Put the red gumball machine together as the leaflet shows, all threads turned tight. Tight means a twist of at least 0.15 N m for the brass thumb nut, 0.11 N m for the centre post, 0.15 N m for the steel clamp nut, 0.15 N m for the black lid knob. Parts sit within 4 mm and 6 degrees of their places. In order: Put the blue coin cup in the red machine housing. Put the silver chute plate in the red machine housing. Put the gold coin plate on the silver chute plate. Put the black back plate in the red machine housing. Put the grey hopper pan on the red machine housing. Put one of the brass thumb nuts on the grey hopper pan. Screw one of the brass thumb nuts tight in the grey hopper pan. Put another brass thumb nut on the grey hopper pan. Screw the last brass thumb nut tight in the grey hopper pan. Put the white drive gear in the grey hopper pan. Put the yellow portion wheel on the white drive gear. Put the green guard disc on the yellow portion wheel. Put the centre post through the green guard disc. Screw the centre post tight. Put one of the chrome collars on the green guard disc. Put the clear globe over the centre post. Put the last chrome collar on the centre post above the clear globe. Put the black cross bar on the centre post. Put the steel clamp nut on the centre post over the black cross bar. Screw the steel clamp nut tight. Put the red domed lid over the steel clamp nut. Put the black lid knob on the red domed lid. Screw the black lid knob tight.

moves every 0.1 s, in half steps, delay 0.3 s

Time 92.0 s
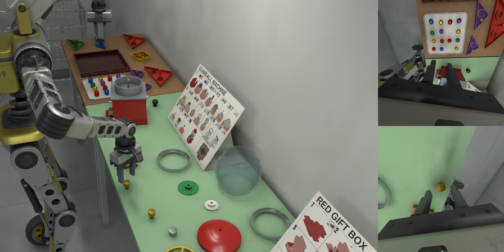C533 R460745536500600500438500422046e421653488 L408682720500600500599500512026e338639730

R500520500
R500510500
hold
hold
hold
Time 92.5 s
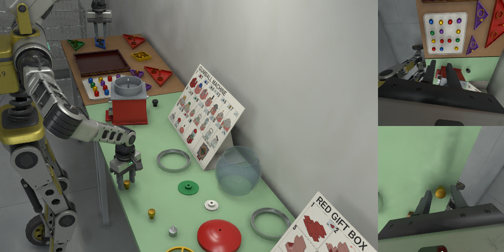C533 R460752536500600500438500422046e425654490 L408682720500600500599500512026e338639730

hold
hold
R502500500
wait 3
R500500500500500500460
R500500500500500500460
R500500500500500500471
hold
hold
